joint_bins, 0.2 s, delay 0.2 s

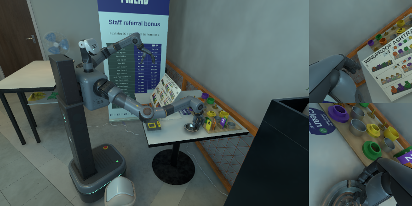R joints 26 60 -2 64 58 -76 -5, 564 -622 769, -23 5 -97, 96 -16 -23, 9, tips 17 33 124, 25 61 124, 6 55 125, -13 40 67. L joints 101 47 -55 75 -96 85 -153, 587 -13 1124, 0 0 -100, -91 41 0, 96, tips 17 13 122, 29 -106 123, 6 -107 125, -18 -107 121. Torso joints 509. Base. Camera -354 -1100 1484, 61 63 -48, 73 -68 5

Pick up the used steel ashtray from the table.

140 129 121 118 128 114 126 0 130 139 124 127 123 126 128 123 125 128 128 126 128 128 128 128 128 128 128 255 128 128 128 128 128 128 128 128 128 128 128 128 128 128 128 128
